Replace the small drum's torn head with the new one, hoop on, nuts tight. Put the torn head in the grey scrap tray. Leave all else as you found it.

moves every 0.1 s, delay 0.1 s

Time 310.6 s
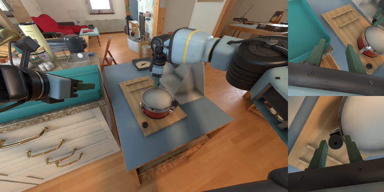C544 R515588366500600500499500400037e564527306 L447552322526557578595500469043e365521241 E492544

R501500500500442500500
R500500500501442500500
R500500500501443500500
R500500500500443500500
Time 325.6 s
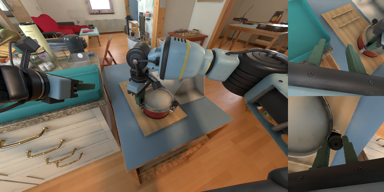C544 R492587331500600500449500414027e567532307 L447552322526557578595500469043e365521241 E492544

R500500500500549500500
R500500500500557500500
R500500500500557500500
R500500501500557500500e499493500
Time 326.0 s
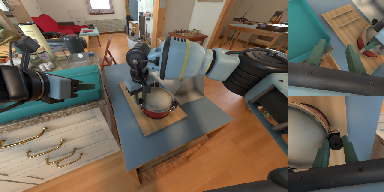C544 R492587331500600500410500456027e567532307 L447552322526557578595500469043e365521241 E492544

R500500501500557500500
R500500501500557500500
R500500500500557500500
R501500500500558500500
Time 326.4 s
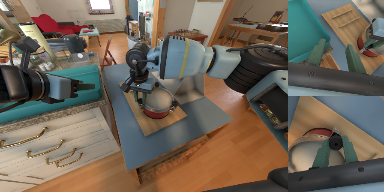C544 R492587331500600500408500540027e566530307 L447552322526557578595500469043e365521241 E492544

R501500500500557500500e499493499
R501500500500557500500
R501500500500557501500
R501500500500557500500
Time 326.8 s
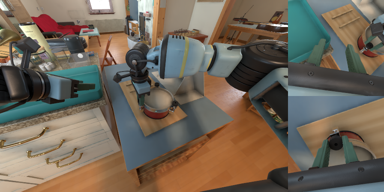C544 R492588331501600500483500599027e566527306 L447553322526557578595500469043e365521241 E492544

R501500500500558500500
R501500500500558500500e500492498
R500500500499557500500
R500500500499557500500
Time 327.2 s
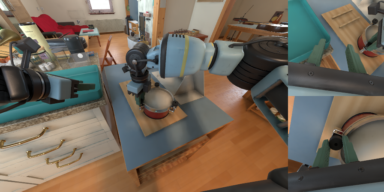C544 R492587331500600500557500582027e566525306 L447552322526557578595500469043e365521241 E492544

R500500500500557500500
R500500500500557500500
R500500500499557500500e500490497
R500500500499557500500
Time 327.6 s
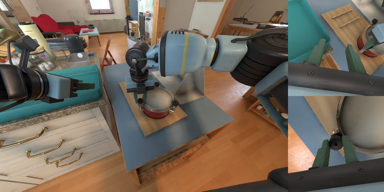C544 R492587331500600500600500510027e565522305 L447552321526557578595500469043e365520241 E492544

R500500500500557500500
R500500500500558500500
R500500500500557500500
R500500500500557500500
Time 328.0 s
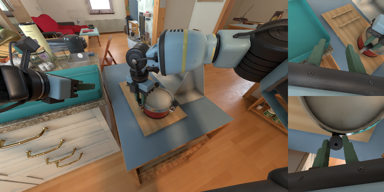C544 R493587331500600500563500422027e564518304 L447552322526557578595500469043e365521241 E492544

R499500500500553500510e497489496
R499500500500533500500
R499500500500511500500
R499500500500502501500
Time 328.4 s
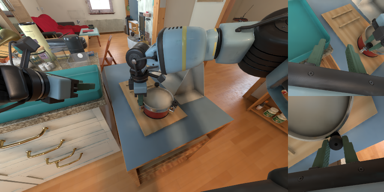C544 R493587331500600500506500400027e563515303 L447552322526557578595500469043e365521241 E492544

hold
hold
hold
hold
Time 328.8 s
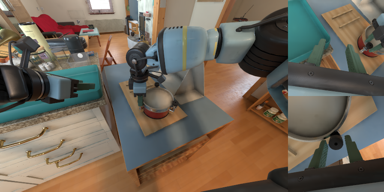C544 R492587331499600500505500400037e563515303 L447552322526557578595500469043e365521241 E492544

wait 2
R501500500500476499500
R501500500500451499500
R500501500501443499500
R500501500501443500500
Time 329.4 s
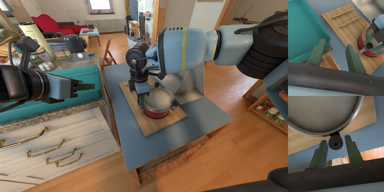C544 R492587331500600500551500414037e564518304 L447552322526557578595500469043e365521241 E492544

R500500500500443500500e501506502
R501500500500443500500
R500500500500443500500
R500500500500443500500
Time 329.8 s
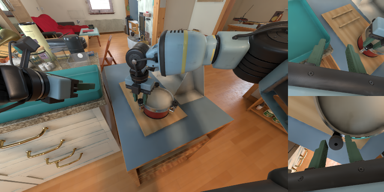C544 R492587331500600500596500473037e565520305 L447552322526557578595500469043e365521241 E492544

R500500500501443500500
R500500500501443500500e502505501
R500500500500443500500
R500500500500443500500
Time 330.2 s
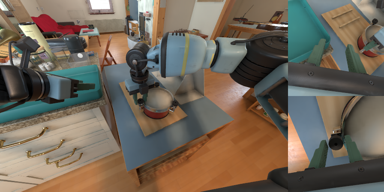C544 R493587331500600501582500557037e566524306 L447552322526557578595500469043e365521241 E492544

R500500501500443500500
R500500500500443500500e500504501
R500500500500443500500
R500500500500443500500
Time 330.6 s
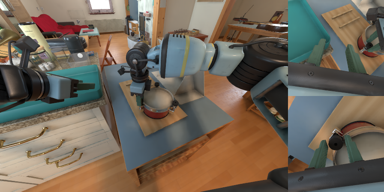C544 R492587331500600500509500600037e566527306 L447552322526557578595500469043e365521241 E492544

R500501500500443500500
R500501500500443500500e501503500
R500500500500443500500
R500499500500443500500
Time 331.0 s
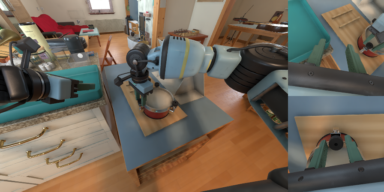C544 R492588331500600500429500571037e566529307 L447552322526557578595500469043e365521241 E492544

R500500500500443500500
R500501500500443500500
R500500500500443500500e501503500
R500500500500443500500
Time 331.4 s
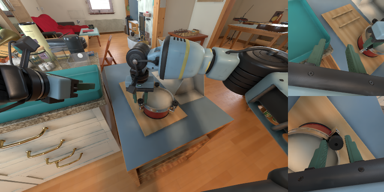C544 R492587331500600499400500491037e566532307 L447552322526557578595500469043e365521241 E492544

R500500500500443500500
R500500500500447500500e500501500
R500500500500467500500
R500500500500489500463
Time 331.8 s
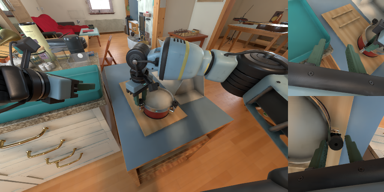C544 R492588331500600499441500419037e566533307 L447552322526557578595500469043e365521241 E492544

hold
hold
hold
R500500500500504500500
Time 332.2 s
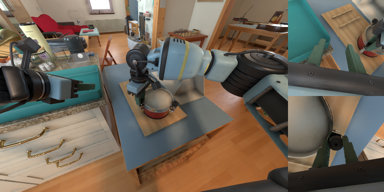C544 R492588331500600499450500414027e566533307 L447553322526557578595500469043e365521241 E492544

R500500500500524500500
R500500500500546500500
R500500500500556500500
R500500500500557500500
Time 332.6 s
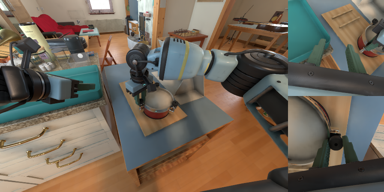C544 R492588331500600499422500437027e566533307 L447553322526557578595500469043e365521241 E492544

R500500500500557500500e500493500
R500500500500557500500
R500500500500557500500
R500500500500557500500
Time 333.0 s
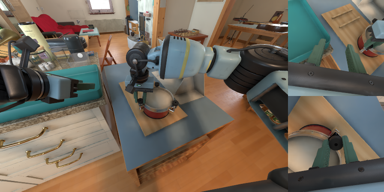C544 R492587331500600500402500520027e566530307 L447552321526557578595500469043e365521241 E492544

R500500500500557500500
R500500500500557500500
R500500500500558500500e499493499
R500500500500557500500
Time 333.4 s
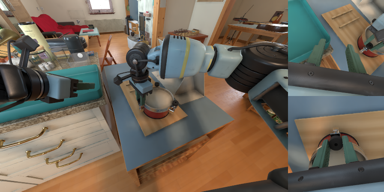C544 R492587331500600500462500593027e566528306 L447552322526557578595500469043e365520241 E492544

R500500500499557500500
R500500500499558500500
R500500500500557500500e499491498
R500500500500557500500
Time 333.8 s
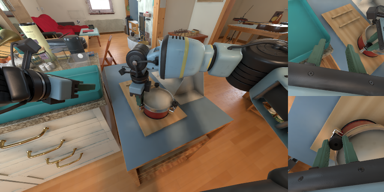C544 R492588331500600500538500593027e566527306 L447553322526557578595500469043e365521242 E492544

R500500500500558500500
R500500500500557501500
R500500500500557501500
R500500500499557500500e498492498
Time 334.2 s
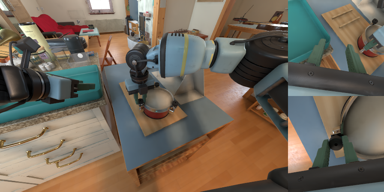C544 R492588331500600501595500531027e565524306 L447552322526557578595500469043e365521241 E492544

R500500500499557500500
R500500500500557501500
R500500500500558500500
R500500500500558500500e497488496
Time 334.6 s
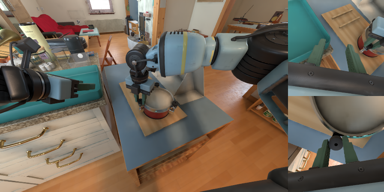C544 R493588331500600500585500447027e564520305 L447553322526557578595500469043e365521241 E492544

R500500500500557500500
R500500500500553500510
R500500500500533500500
hold
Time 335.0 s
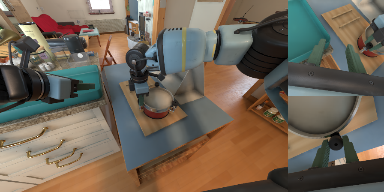C544 R493588331501600500515500401035e563516303 L447552322526557578595500469043e365521241 E492544

hold
R500500500500500500500
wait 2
R500500500500475500500
R500500500500451500500
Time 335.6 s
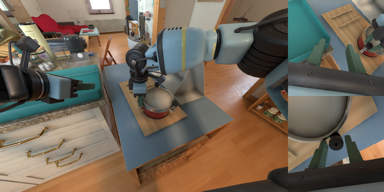C544 R493588331501600500505500400037e563515303 L447552322526557578595500469043e365521241 E492544

R500500500500444500500
R500500500500443500500
R500500500500443500500e502507502
R500500500500443500500
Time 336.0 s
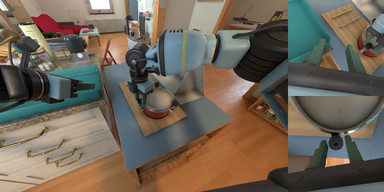C544 R492588331500600500576500435037e564520304 L447552322526557578595500469043e365521241 E492544

R500500500501442500500
R500500500501443500500
R500500500500443500500e502505501
R500500500500443500500
